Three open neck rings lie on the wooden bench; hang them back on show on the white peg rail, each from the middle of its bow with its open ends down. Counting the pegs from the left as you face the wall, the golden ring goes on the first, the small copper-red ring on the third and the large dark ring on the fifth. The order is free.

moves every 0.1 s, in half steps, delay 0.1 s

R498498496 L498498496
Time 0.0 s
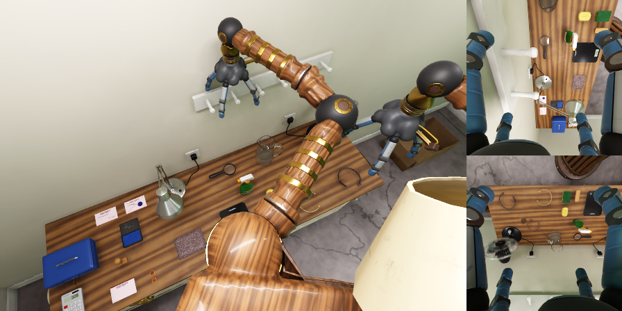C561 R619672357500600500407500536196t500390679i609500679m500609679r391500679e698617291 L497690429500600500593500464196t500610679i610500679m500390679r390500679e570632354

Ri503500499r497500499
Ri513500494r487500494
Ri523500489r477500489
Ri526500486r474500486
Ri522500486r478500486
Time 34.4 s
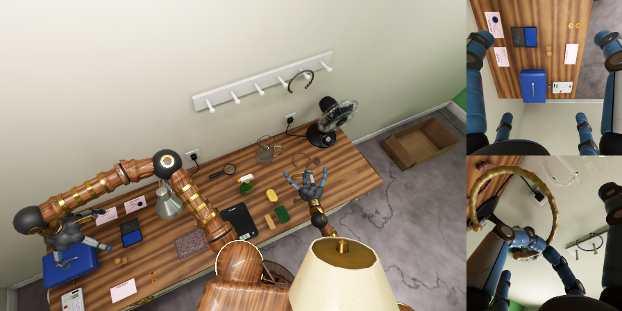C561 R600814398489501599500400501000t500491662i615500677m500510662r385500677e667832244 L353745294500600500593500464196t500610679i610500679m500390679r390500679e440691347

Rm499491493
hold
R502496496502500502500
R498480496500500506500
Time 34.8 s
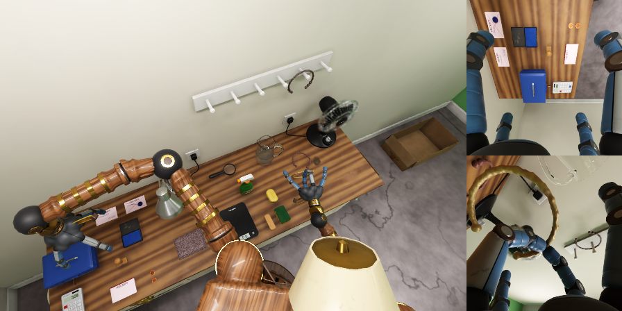C561 R601814398489500599500400500000t500491662i615500677m500510662r385500677e666833244 L353745294500600500593500464196t500610679i610500679m500390679r390500679e440691347

R492464498499498512500
R482446499497496520500
R472430499497494526500e500490540
R456418498497494530500e490490550
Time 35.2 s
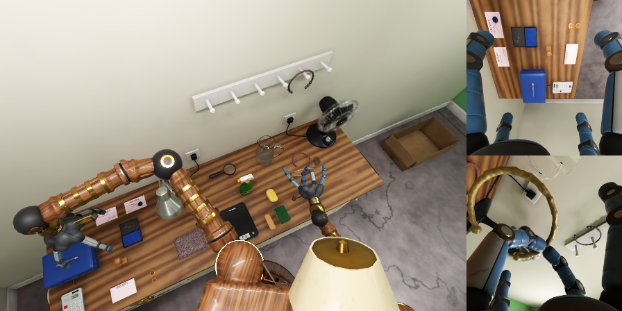C561 R596803399487501599514401503000t500491662i616500677m500510662r385500677e667831249 L353745294500600500593500464196t500610679i610500679m500390679r390500679e440691347

R442412499496494536500e471496559
R430412501496494538500e459496564
R426418501494492538500e455494568
R424420501494492538500e455490570
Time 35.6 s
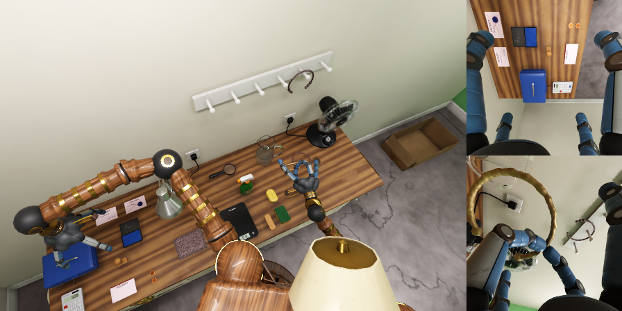C561 R581784400481501598541409509000t500490662i616500677m500510662r385500677e659830263 L353745294500600500593500464196t500610679i610500679m500390679r390500679e440691347

R426424503494494536500e455486574
R424424503494494536500e453478576
R420426502494492538500e451474578
R416426504494492538500e449470578
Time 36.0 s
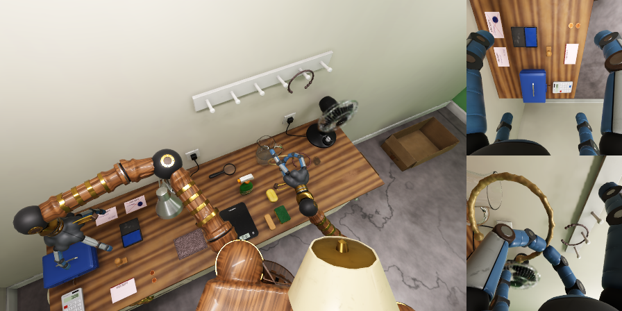C561 R563768401476501597564425517000t500490662i616500677m501510662r385500677e649825280 L353745294500600500593500464196t500610679i610500679m500390679r390500679e440691347

R416428504492494538500e445464576
R416430506492494538500e441460571
R414430506492492536500
R414432508490492536500
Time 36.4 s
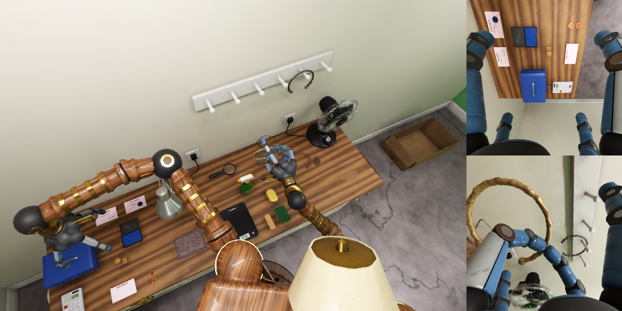C561 R543752403470501596581448526001t500490662i616500677m501510662r385500677e636816296 L353745294500600500593500464196t500610679i610500679m500390679r390500679e440691347

R413432510490492538500e429456561
R413434510490494538500t500508494m497490493e430452555
R413436512488494536500e426450549
R413438516488492536500e422450543
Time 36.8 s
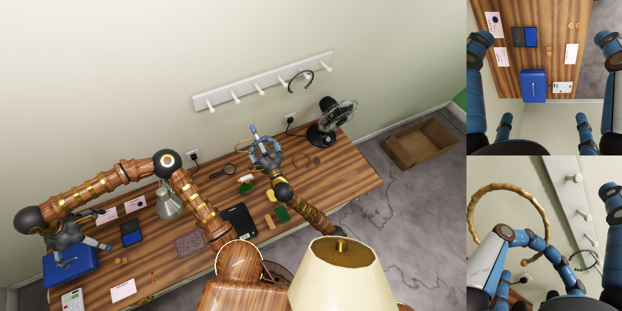C561 R523738407465501594591476534001t500490663i616500677m502511662r385500677e620806308 L353745294500600500593500464196t500610679i610500679m500390679r390500679e440691347

R413440518488492536500e422452537
R421446521491494532500e429452531
R431454523491494528500e439456525
R447466524493496520500m495490493e451462520
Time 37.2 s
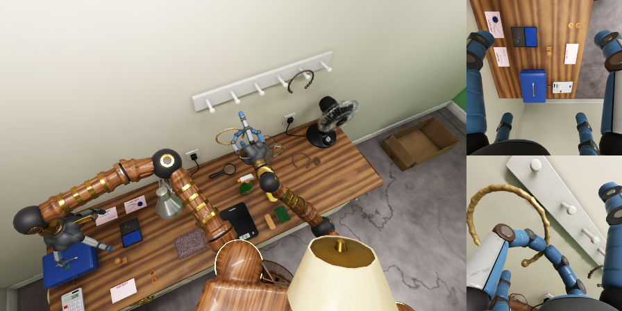C561 R504727412460501592592502540001t500490663i616500677m502511662r385500677e604795315 L353745294500600500593500464196t500610679i610500679m500390679r390500679e440691347

R459474524498498510500
R473482523
R483488517502500502500
R494494510
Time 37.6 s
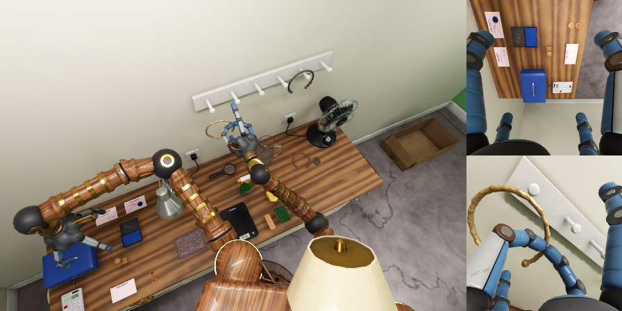C561 R496723417460500592591507540001t500490663i616500677m502511662r385500677e597790318 L353745294500600500593500464196t500610679i610500679m500390679r390500679e441691347

hold
hold
hold
R500492506498494506500t501508493m494490493
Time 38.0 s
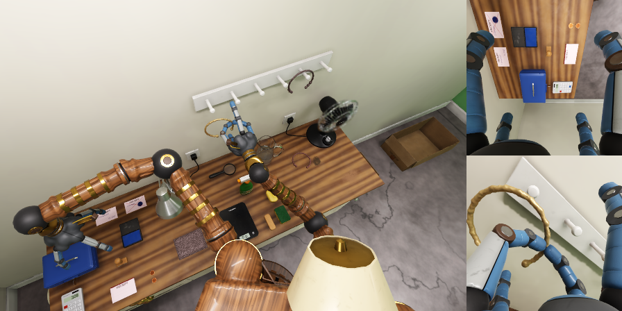C561 R496723418460500592591507540001t500490663i616500677m502511662r385500677e597790318 L353745294500600500593500464196t500610679i610500679m500390679r390500679e440691347

R493484518495488514500
R491478528495486518500
R491478530495484520500
R491478530495484522500e503478512
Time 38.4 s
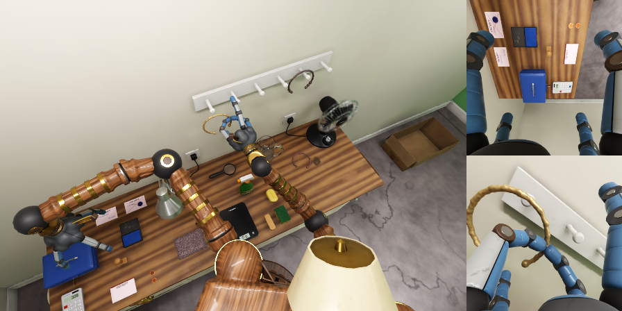C561 R494719424451498587585519549001t500490663i616500677m502511662r385500677e597787320 L353745294500600500593500464196t500610679i610500679m500390679r390500679e440691347

R491480530497484520500
R493488532497490514500
R494498536500496506500t501508492m492490493
R492504536t501508492
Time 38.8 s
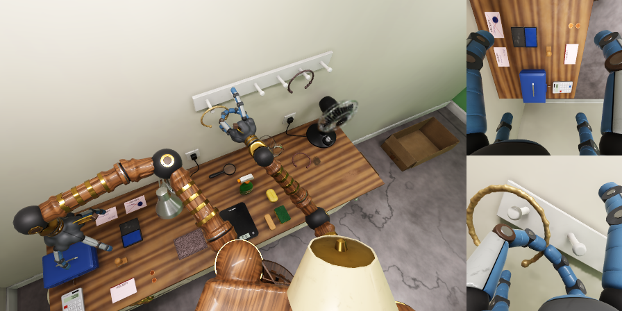C561 R491717432445495583579528554001t500490663i616500677m502511662r385500677e597782322 L353745294500600500593500464196t500610679i610500679m500390679r390500679e440691347

R492506536t501508492
R495506532t501508493
R497508526t501508493
R497506522t501508493
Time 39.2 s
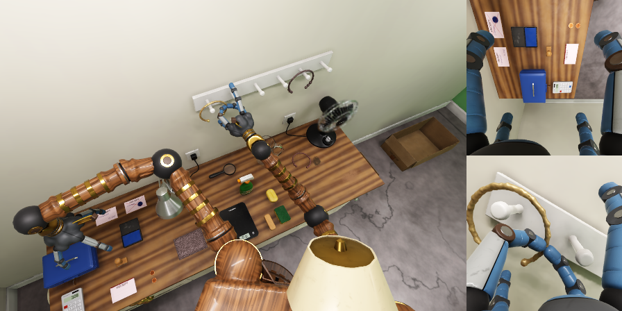C561 R489720440445495583579528554001t500490662i616500677m501511662r385500677e595779323 L353745294500600500593500464196t500610679i610500679m500390679r390500679e440691347

R495506518t501508493
R490510508t502508493
R486516497t502508493
R488518493t502508493e490500498
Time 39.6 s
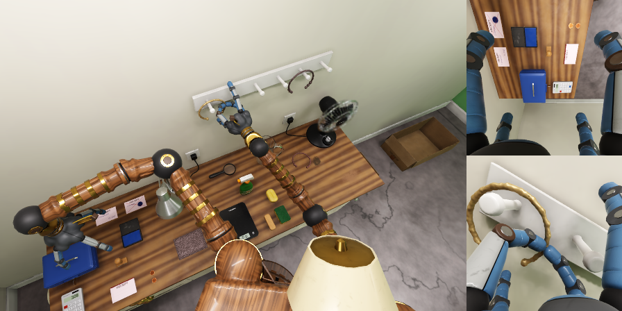C561 R487723443445495583579528555001t500490662i616500677m501511662r385500677e593778323 L353745294500600500593500464196t500610679i610500679m500390679r390500679e440691347

R492520494t502508493
R498522496t502508493
R500522496t502508493
R502512496t502508493
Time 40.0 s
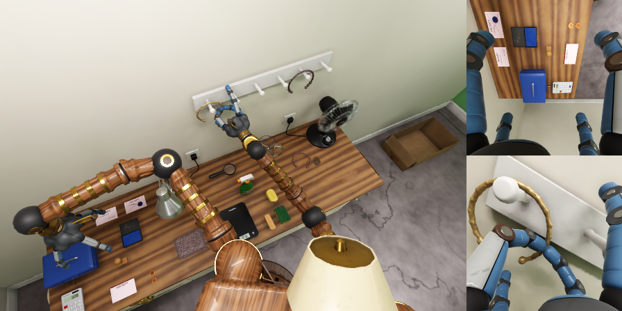C561 R485728443445494583579528554000t500491662i616500677m500510662r385500677e592781321 L353745294500600500593500464196t500610679i610500679m500390679r390500679e440691347

Rt502508493
Rt502508493
Rt502508493
Rt501506495m497493495
Rt500502498m499497498
Rt500499500m500501500
Rt500499500m500501500
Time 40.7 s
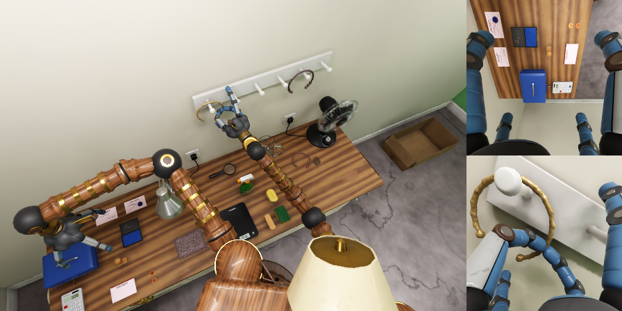C561 R485728443445495583579528554002t500490663i616500677m499511662r385500677e592781321 L353745294500600500593500464196t500610679i610500679m500390679r390500679e440691347

Rt500498500m500502500
Rt500497500m500502500
Rt500493500i506500497m500506500r494500497
Rt500492500i516500491m500508500r484500491
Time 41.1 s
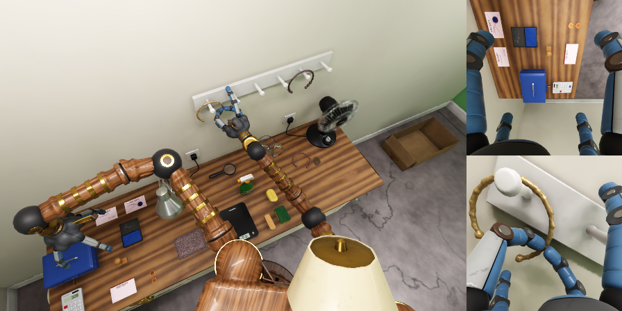C561 R485728443445494583579528554008t500486663i616500677m499514662r384500677e592781321 L353745294500600500593500464196t500610679i610500679m500390679r390500679e440691347

Ri520500488r483500491
Ri520500488r483500490
R502498494i516500489r487500491
R507498486t500499500i510500492r487500490
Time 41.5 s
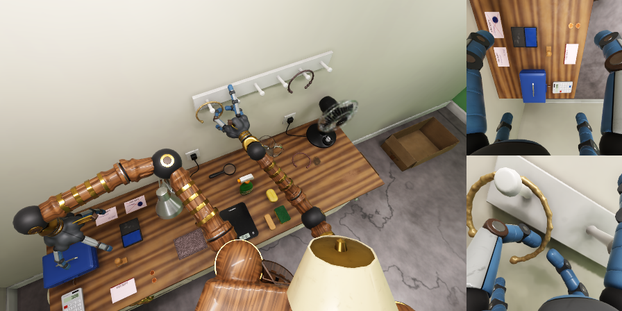C561 R485728443445494583579528554021t500480663i641500662m499520662r364500665e592781321 L353745294500600500593500464196t500610679i610500679m500390679r390500679e440691347

R511498474
R518496461i504500496r494500495
R524498449t500497500m501503500
R529498437i505500496e525534487
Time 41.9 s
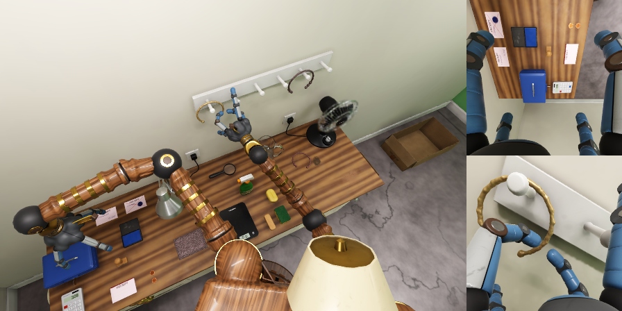C561 R489729435445495583579528554023t500479663i642500661m500521662r355500658e596787319 L353745294500600500593500464196t500610679i610500679m500390679r390500679e440691347

R531496427i505500496
R533496423
R531498423
R527498437
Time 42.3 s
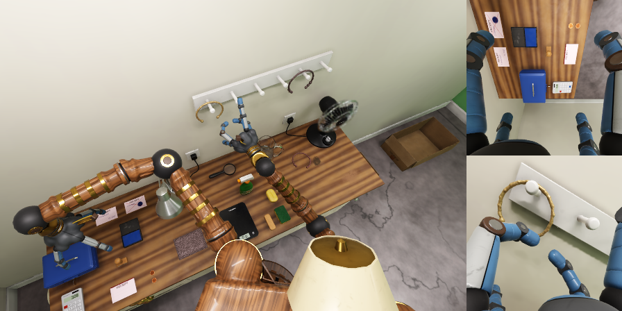C561 R496728419445494583579528554027t500477663i645500659m500523662r354500658e602798314 L353745294500600500593500464196t500610679i610500679m500390679r390500679e440691347

R520498451
R511498472
hold
hold
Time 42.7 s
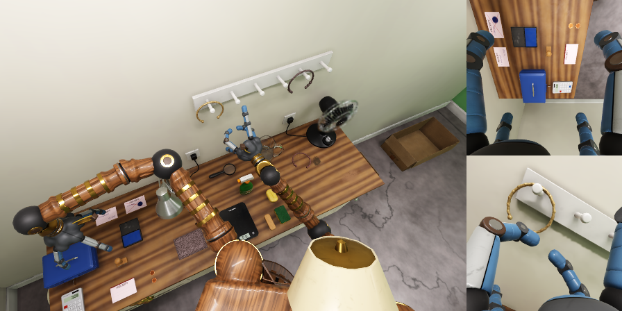C561 R498728413445494583579528554027t500477663i645500659m500523663r354500658e603801311 L353745294500600500593500464196t500610679i610500679m500390679r390500679e440691347

hold
R519504481501500486500e522492509
R537512468501500472500e544492512
R558524467502498462500e560490513
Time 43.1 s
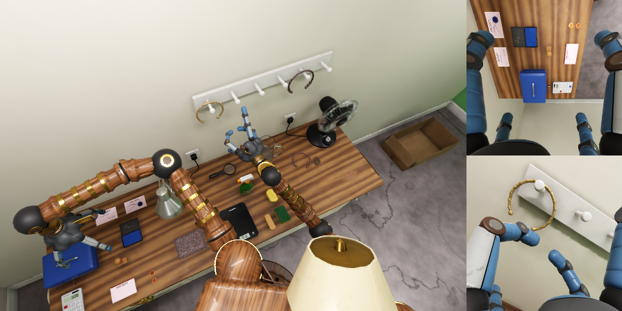C561 R502730410445500583582519554028t500477663i645500659m500523663r354500658e608801312 L352745294500600500593500464196t500610679i610500679m500390679r390500679e440691347

R570536467502496452500e574488511
R577546473502496448500e582484512
R579550481502494446500
R579552487500490446500
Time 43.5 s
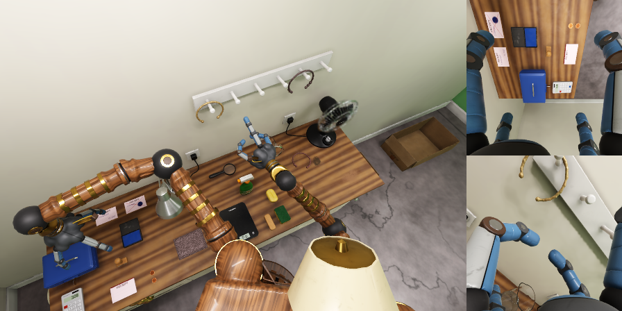C561 R518741405446518582581486556028t500476663i645500659m500523663r354500658e626799314 L353745294500600500593500464196t500610679i610500679m500390679r390500679e440691347

R579554489500488448500
R578554491500486448500e584468506
R576554491498484448500e584460506
R578556493498482448500e578460501
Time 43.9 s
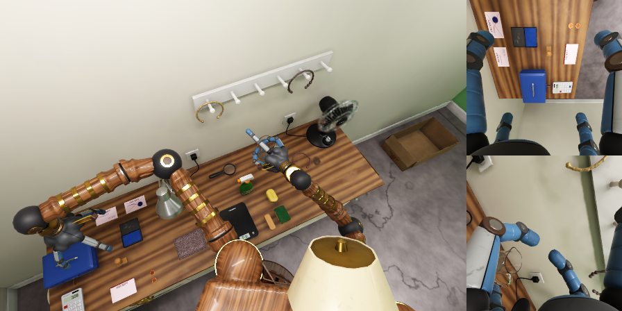C561 R535754403449537578564456563028t500476663i645500659m500523663r354500658e644794314 L353745294500600500593500464196t500610679i610500679m500390679r390500679e440691347

R578558495498478450500e574462497
R576556497496476452500
R576558497496476452500
R576558497496474454500
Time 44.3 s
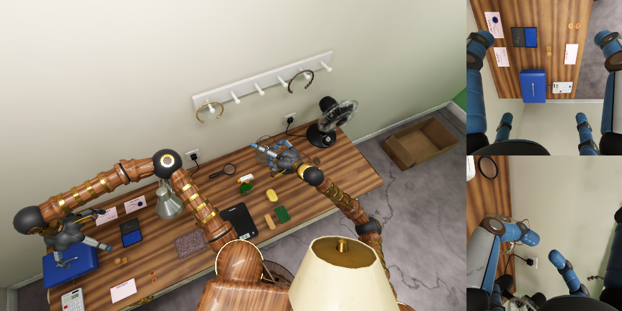C561 R552768403454555569532437571028t500476663i645500659m500523663r354500658e660787311 L353745294500600500593500464196t500610679i610500679m500390679r390500679e440691347

R576558499496472454500e558458495
R574558499496470456500e552454496
R574558499494470458500e546458494
R572558501494468460500e538460496
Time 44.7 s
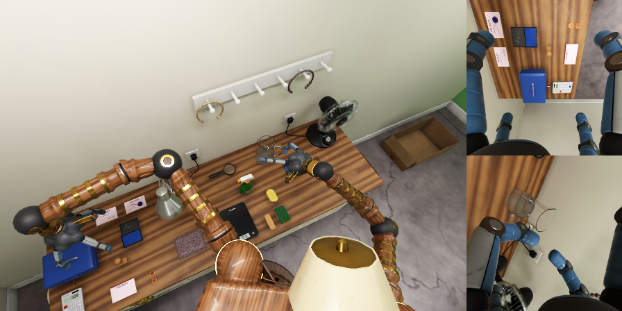C561 R569782403461571558493434575028t500476663i645500659m500523663r354500658e673779309 L353745294500600500593500464196t500610679i610500679m500390679r390500679e440691347

R572560501494466460500e532462497
R572560501492464462500e528462499
R570560503492464464500
R570562503490462466500
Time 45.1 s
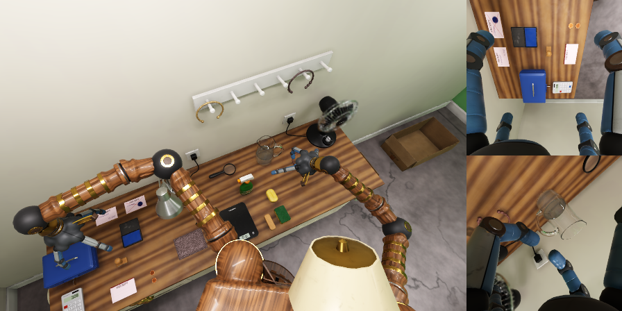C561 R584797404470584545454446570028t500476663i645500659m500523663r354500658e680772307 L353745294500600500593500464196t500610679i610500679m500390679r390500679e440691347

R570562501489462468500
R568562503489460468500
R566564503487458469500
R566566503487458471500e497474512
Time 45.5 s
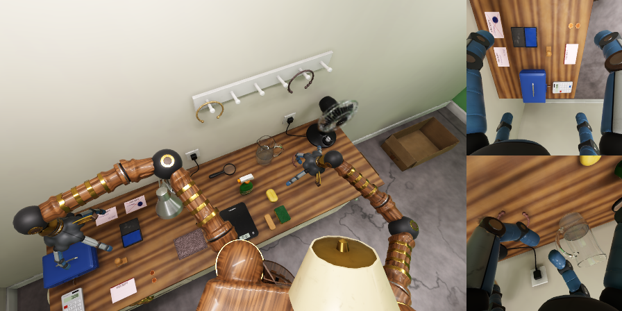C561 R600812404480593529423466554028t500476663i645500659m500523663r354500658e683767307 L353745294500600500593500464196t500610679i610500679m500390679r390500679e440691347

R566566503487458473500e493474516
R564566503485458475500
R562568505483456477500
R560572505483456479500
